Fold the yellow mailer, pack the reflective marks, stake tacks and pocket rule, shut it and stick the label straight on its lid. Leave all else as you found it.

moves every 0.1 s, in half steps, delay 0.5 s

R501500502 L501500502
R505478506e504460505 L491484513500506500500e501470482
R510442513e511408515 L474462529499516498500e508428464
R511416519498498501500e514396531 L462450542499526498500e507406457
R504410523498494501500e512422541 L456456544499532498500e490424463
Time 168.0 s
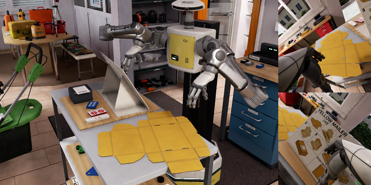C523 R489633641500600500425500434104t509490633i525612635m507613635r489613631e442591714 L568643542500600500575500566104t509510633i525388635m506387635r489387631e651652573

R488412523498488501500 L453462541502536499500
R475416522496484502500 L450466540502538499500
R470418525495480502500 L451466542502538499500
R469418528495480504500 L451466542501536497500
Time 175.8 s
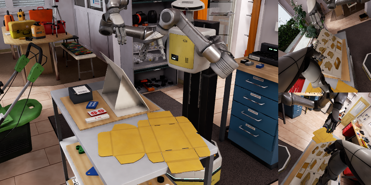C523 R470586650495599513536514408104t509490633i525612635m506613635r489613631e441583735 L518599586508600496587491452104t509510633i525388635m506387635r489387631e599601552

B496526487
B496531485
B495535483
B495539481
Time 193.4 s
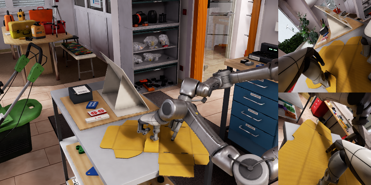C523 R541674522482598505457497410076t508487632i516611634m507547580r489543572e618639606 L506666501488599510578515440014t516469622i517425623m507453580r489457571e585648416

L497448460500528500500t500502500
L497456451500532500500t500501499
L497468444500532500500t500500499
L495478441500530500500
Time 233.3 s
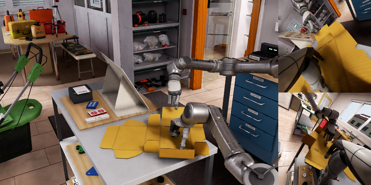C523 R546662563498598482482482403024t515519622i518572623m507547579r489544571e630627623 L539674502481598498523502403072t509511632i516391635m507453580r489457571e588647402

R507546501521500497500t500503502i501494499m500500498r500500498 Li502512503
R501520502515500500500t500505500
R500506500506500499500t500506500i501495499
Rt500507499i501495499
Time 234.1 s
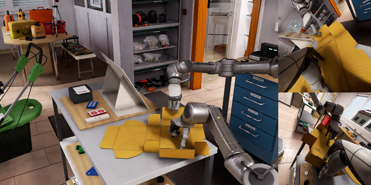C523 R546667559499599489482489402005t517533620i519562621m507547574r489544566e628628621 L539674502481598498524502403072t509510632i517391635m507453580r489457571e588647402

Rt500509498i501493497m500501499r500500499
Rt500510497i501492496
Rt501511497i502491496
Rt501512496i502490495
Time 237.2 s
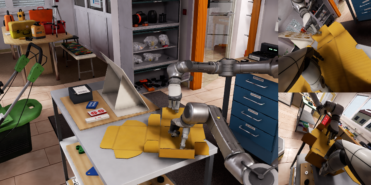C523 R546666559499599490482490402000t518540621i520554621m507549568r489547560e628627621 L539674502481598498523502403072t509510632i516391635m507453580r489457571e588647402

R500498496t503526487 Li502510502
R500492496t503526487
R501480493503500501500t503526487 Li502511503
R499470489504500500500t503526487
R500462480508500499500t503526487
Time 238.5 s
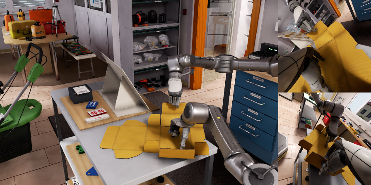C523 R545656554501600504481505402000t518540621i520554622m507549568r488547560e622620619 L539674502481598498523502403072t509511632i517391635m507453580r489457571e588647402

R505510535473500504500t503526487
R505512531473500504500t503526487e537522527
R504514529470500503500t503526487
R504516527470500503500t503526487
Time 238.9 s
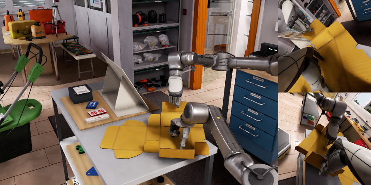C523 R544651547501599512482512402000t518540621i520554622m507549568r488547560e615615613 L539674502482598498523502403072t509510632i517391635m507453580r489457571e588647402

R504518527472500502500t502523489i504481486
R503512516481500502500t501510496i502491495
Rt500499500i500499500
R501500497i500501500
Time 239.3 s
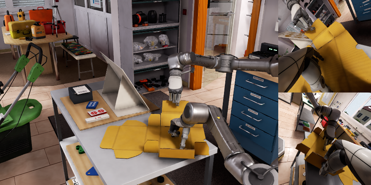C523 R545653553499600493481493402000t518540621i520554622m507549568r488547560e623620619 L539674502481598498523502403072t509511632i517391635m507453580r489457571e588647402

Rt500499500i498501500
Rt500499500i499501500
Rt500498500i500502500
R499500498t499495500i498508500m500499502r500499502
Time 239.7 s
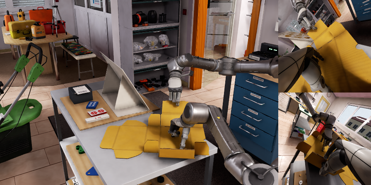C523 R546656557497597476481476405000t518540621i522554622m507549568r488547560e629626622 L539674502481598498523502403072t509511632i517391635m507453580r489457571e588647402

Rt499495500i498509501m500499506r501497506 Li501511503
Ri498508501m500498508r501497507
R499498498m500499508r501498507
R499482503t500498500i500503500r500499505
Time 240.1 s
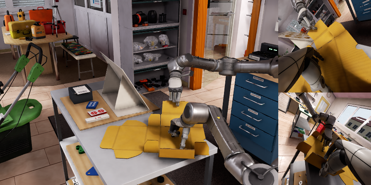C523 R546656557497597476481476405000t518538622i520556622m507549568r488547560e629626622 L539674502481598498523502403072t509511632i517391635m507453580r489457571e588647402

R500460509500498500500t500497500i500503500r500500504
R501448513i499503500m500500502 L501504493
R503446512m500501502 L501478493t501492503i502514503
R518456485506498499500 L509470496504508489500t501496501i502511502
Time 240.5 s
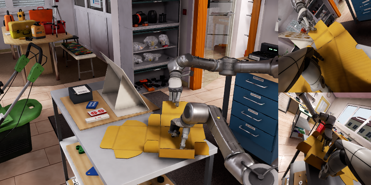C523 R546656557497597476481476405007t517533622i519565623m507547575r489544566e629626622 L540674502481598498523502403072t509511632i516392635m507453580r489457571e588647402

R540468453513496499500t500501500i500501500 L522476499502520481500t500498501i500501500
R559488436515496500500 L529488500502526475500t500503500i499489498
R565510440515496500500 L527494501502528475500t500502500i498489498
R565526444517494499500e503496503 L525498502501528473500i499492498
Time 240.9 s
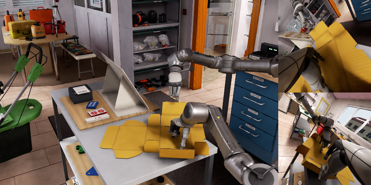C523 R546648560497597476482476405011t516530622i518569623m507546579r489544571e629623623 L539674502482598498523502403067t509507633i517395636m507453580r489457571e588647402

R558534445516494497500i500501500e497500497 L525498502501528473500i499498499
R553542443514494498500 L525496502501528473500t500498500i500501500
R547550444514494498500 L527498501501528473500t500489502i500507502m500500498r500500498
R530534460511496499500 L518498501501520482500t500499500i500495499m500500501r500500501
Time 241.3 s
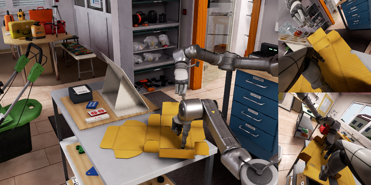C523 R554644551498599485484485402012t516531622i518570623m507547580r489544571e630619624 L544670502496600501509501400065t509506634i517397637m507453580r489457571e586642401

R512512483 L509498500t500496501i500498500m499500500r499500500
L504498498499500498500t499488501i500509501m500500498r500500498
Lt500503499i500497499m500499500r500500501
R502500499 Lt499500500i499500500r501500500
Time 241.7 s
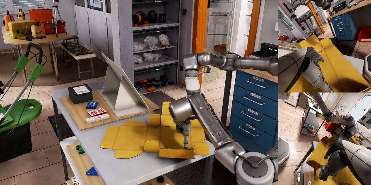C523 R566652540500600497488497401012t516531622i518571623m507547580r489544571e630619625 L550670503515599500489502401064t509505634i516397637m507453580r489457571e583638405

Lt499510498i500491498m500500502r500500502
L501500497
R504500498 L502500495
hold
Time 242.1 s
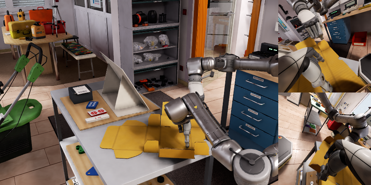C523 R568655537500600500489500401012t516531622i518571623m507547580r489544571e628620623 L552669503521598499483503402052t511496636i516402638m507453578r489457570e582638408

hold
hold
R503504501 L503508501
R503510503t500501500i500499500 L503518501
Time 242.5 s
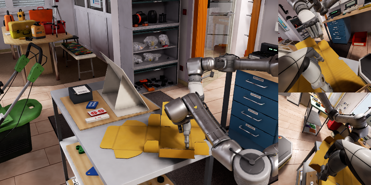C523 R568655537500600500489500401012t516531622i518571623m507547580r489544571e628621623 L552670503521598499483503402063t510504634i516397637m507453580r489457572e582638408

R503520503 L503524501
R502528499t500508498i501492497m500500498r500500498 L502524499
R501534497t500502500i500498500m499500500r500500501 L504526498
R499534498t500503501i500496501r500500501 L503534497
R499522498t500507498i501493498m500499500r500500499 L501534493
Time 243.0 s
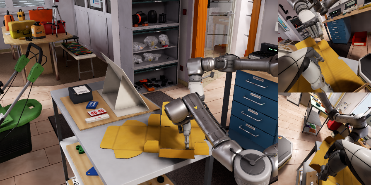C523 R569656537500600500489500401012t516531622i518571623m507547580r489544571e629621623 L552670502521598499483503402064t510505634i516397637m507453580r489457572e582638408

Rt500500501i500500501m500500501r499500500 Lt500491502i500499500m500500499r500500499
Rt500502500i500498500r500499500 L500532491t501483503i500508502m500500497r500500497
Rt500499501i500501502r500500501 Lt501474502i500518502m500500496
Rt500501500i500499500 L501532493506502495500t501474502i500520502r500500497
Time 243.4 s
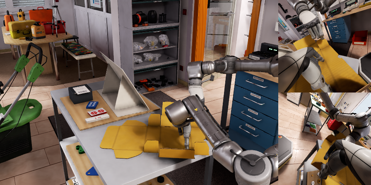C523 R569661538500600500489500401005t517535621i519566622m507547579r489544570e630624623 L552673503520598498483501401066t509507633i516397637m507453580r489457572e582639409

Rt500506498i501494497m500500498r500501498 Lt501473502i500521502m500500497r500500497
Rt500502500i500497500m500500501r500500501 L502534495t501476502i500519502m500500497r500500497
Rt500505499i500495498m500500499r500500499 Lt501479502i500515502m500500497r500500497
Rt501511496i502489495m500500498r500500498 Lt500482502i499511502m500500497r500499497
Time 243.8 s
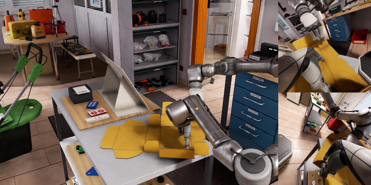C523 R569664538500600500489500401002t517537622i519565623m507547580r489543571e630626623 L552674503519598496483499401066t509506634i517395637m507453579r489457571e582639409

R497500499t500501501i500499501m500500501r500500501 Lt500484502i499509502m500500497r500499497
Rt500499501i500502502r500500501 Lt500485502i499508501m500500497r500499497
Rt500509497i501492496m500501500r500500499 Lt500482502i499511502m500500497r500499497
Rt502520490i504481487m500500497r500500497 Lt501476502i500516502m500499497
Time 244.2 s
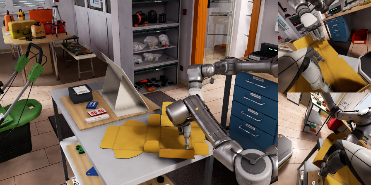C523 R569664537500600500490500401000t518541621i519561622m507547579r489544570e630626623 L552673503519598497484500401064t509505634i517397637m507453575r489457567e582639409

Rt503525486i505476483r500500497 Lt501474502i500517502r500499499
Rt502524487i505478485m500500497r500500497 Lt501474502r500499499
R495498498t503525486i505476484m500500497r500500497 Lt501474502m500499499
R481490498t503525486m500500497r500500497 Lt501474502
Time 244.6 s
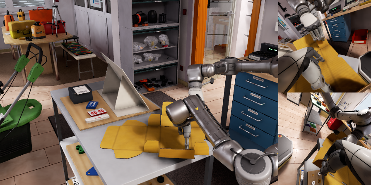C523 R569664537500600500489500401000t518542622i519560623m507546580r489544571e630626623 L552673503519598496483499401063t509505634i517399637m507453571r489455563e582639409

R463484497t503525486m500500497r500501497 Lt501474502
R451484498t503526486m500500497r500501497 Lt501474502
R446490503t503526486i505477484m500500497r500501497 L502534495t501474502
R446496503t503526485m500500497r500501497 Lt501474502
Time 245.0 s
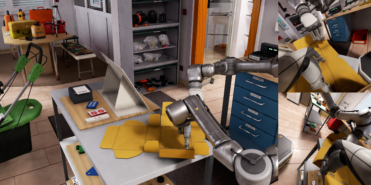C523 R569664538500600500489500401000t519544621i520558622m507547576r489544567e630626623 L552673503519598497484500401063t509506634i517400638m507452568r489454561e582639409

R445506505t503526485m500500497 Lt501474502
R447516504t503526485m500501498r500501499 Lt501474502
R450524505t503526485m500501498r500501499 Lt501474502
R454534506t503526486 Lt501474502
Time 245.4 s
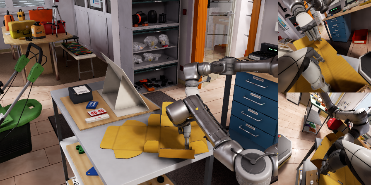C523 R564662538500600500489500401000t519544621i520558622m507547573r489545563e626625620 L552673503519598497484500401064t509506634i516400637m507451567r489454560e582639409

R465534505t503526486m500501499 Lt501474502
R494514501t503527486i505478485 Lt501474502
R523488498t503527485 Lt501474502
R542478496t503527485 Lt501474502
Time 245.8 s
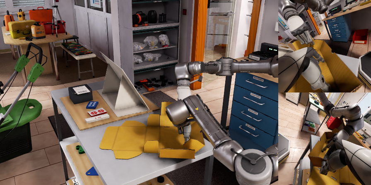C523 R554662538500600500489500401000t519544621i520558622m507547569r489546561e621624616 L552673503519598497484500401064t509505634i516400637m507451567r489454560e582639409

R544482495t502520490i504482489 Lt501474502
R530490497t500507497i501493497 Lt501474502
Rt500499500i500499500 L504532494t501474502
Ri500500499 L504522494t501474502
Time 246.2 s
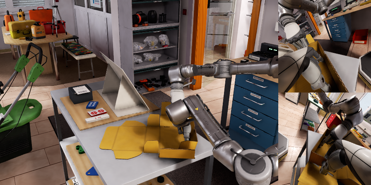C523 R548665539500600500489500401000t519544621i520557622m507548568r489546560e618626612 L552673503519598497484500401064t509505634i516400637m507451567r489454560e582639409

Rt500501499i500499499 L504510494t501474502
Rt500501499i500500499 L505498496t501475501
R501496497t500500499i500501500 L504488498t501473500i501517500
R504478498t499496500i499505500 L497478497504500500500t501465496i502526497m500500501
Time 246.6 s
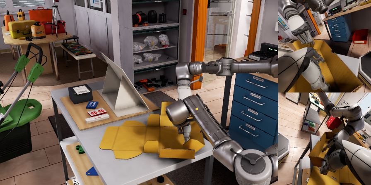C523 R556661538499600500489500401000t519544622i520558622m507549568r489546560e622625617 L552673503519598497484500401064t509506634i516400637m507451567r489454560e582639409

R506460499t500497500i500503500m500499503r500499503e491474500 L488468492t500475495i502522494
R506450499t499495500i499506500m500499504r500499504 L484466490502498504500t496525499i499474497m500501509r500502508
R505454498500502500500i500503501m500499507r500499506 L482468490502498504500t495533501i498460499m500502512r500503511
R497462497500506500500t499494501i499506501m500499507r500499506 L481468491502498504500i498467499
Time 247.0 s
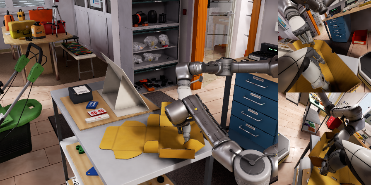C523 R555661538500600500489500401000t518542622i519559622m507549568r489546560e622625617 L551673502520598497483500401046t511494636i517412639m507451567r489454560e582639408

R490474498500510500500t499497501i499503501m500500507r500499506 L480470489500498504500t499508498i499496498
R486480498501512502500t499494501i499506501m500500502r500499505 L480470489500498504500t500500499
R488482497502512504500t500498500i500502500m500500502r500499503 L478472490500498504500t501498500i500501500
R489486494502514504500t499495500i499504500m500500502 L477474488500498504500t500497500i500501500
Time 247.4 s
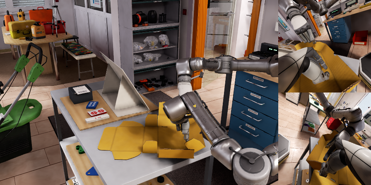C523 R556655538500600500490500401000t518539621i519563622m507548570r489546562e622620618 L549667501519598499484502401009t516467633i518431636m507452570r489455562e581636408

R487492491501514502500t500499500i500501500 L476476487500498504500t501496498i500504499
R485498487499512503500t499496500i499504500 L475476485500498504500t501496497i500506498
R485502482500512504500t500498500i500501500m500500501 L475478485500498504500t501496496i500506496
R487506482502512504500t499495500i499504500 L475480483500498504500t500495499i500504500
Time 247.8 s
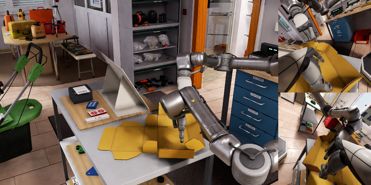C523 R554648538499600500483500401008t517533622i518569624m507547578r489544570e621617618 L544661500516599499485502401051t511495634i516403635m507453580r489457571e580632407

R487506482502512504500t500499500i500501500 L473480484500496504500t501486499i501514499m500500498r500499498
R486508480499514503500t499496500i499504500 L473480484500496504500t501498497i500502497m500500501r500500501
R488510479499514503500t500499500i500501500 L473484484500498504500t501500495i500500495m500500501r500500501
R489510481502512504500t499495500i499504500 L474486486500498504500i500496495m500500501
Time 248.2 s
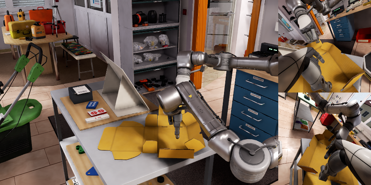C523 R550646536498600501474500403013t516530622i518572624m507547579r489544571e619616617 L538656497513599499487501401045t512491632i516407634m507453580r489457571e578628407

R489510481502512504500t500499500i500501500 L474490486500498504500t501499495i500502495
R489512481502514504500t499496500i499504500 L472494486501498506500t501497496i500504495
R490514483500514504500t500499500i500501500 L472500486t501497497i500504497
R491514484500512504500t499496500i499504500 L471504489500498504500i500504498
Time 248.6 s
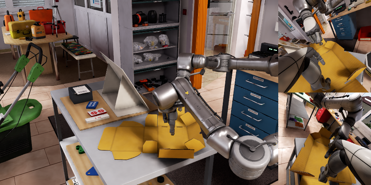C523 R547648533496600502465500406018t516526622i517575624m507547580r489544571e617617615 L532652494511599500489501401029t514481630i517418632m507453579r489456570e578625407

R491516484501512502500t500499500i500501500 L472510491500498504500t500497500i500504500
R491516484501512502500t499496501i499504501 L472512491498498505500t501494500i500504500
R493518485502512504500t500499500i500501500 L471514489498496505500t501496500i501505500
R496520486502514504500t499496502i500504502 L469514490501496506500t501494500i501505500
